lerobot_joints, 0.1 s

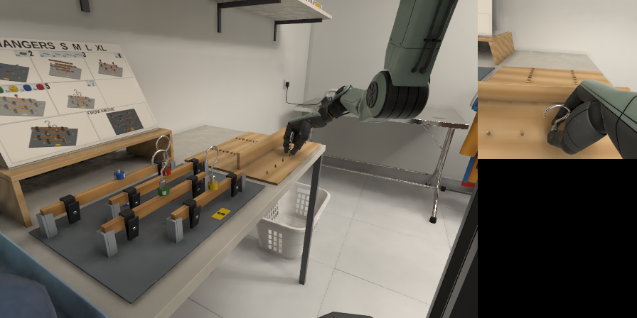R joints 58 5 83 45 -81 -40, 443 -252 35, 10 48 -87, 97 -22 -1, 0, tips 19 41 149, 22 68 150, 8 53 85, -13 48 75. Torso joints 744. Base. Camera 40 607 346, 56 -75 -36, -80 -60 2
{"j1.pos": 58.5, "j2.pos": 5.1, "j3.pos": 82.8, "j4.pos": 45.3, "j5.pos": -80.9, "j6.pos": -40.0, "grip.pos": 0, "thumb_x.pos": 18.9, "thumb_y.pos": 40.9, "thumb_z.pos": 148.9, "index_x.pos": 21.6, "index_y.pos": 68.1, "index_z.pos": 150.2, "middle_x.pos": 8.0, "middle_y.pos": 52.7, "middle_z.pos": 84.9, "ring_x.pos": -13.4, "ring_y.pos": 48.2, "ring_z.pos": 75.1, "t1.pos": 744.0, "forward.pos": 0.0, "left.pos": 0.0, "turn_left.pos": 0.0}

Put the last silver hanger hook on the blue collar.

{"j1.pos": 58.6, "j2.pos": 4.7, "j3.pos": 87.8, "j4.pos": 45.0, "j5.pos": -84.2, "j6.pos": -36.7, "grip.pos": 0, "thumb_x.pos": 20.9, "thumb_y.pos": 47.9, "thumb_z.pos": 146.9, "index_x.pos": 22.6, "index_y.pos": 61.1, "index_z.pos": 148.2, "middle_x.pos": 8.0, "middle_y.pos": 52.7, "middle_z.pos": 80.9, "ring_x.pos": -13.4, "ring_y.pos": 48.2, "ring_z.pos": 72.1, "t1.pos": 744.1, "forward.pos": 0.0, "left.pos": 0.0, "turn_left.pos": 0.0}
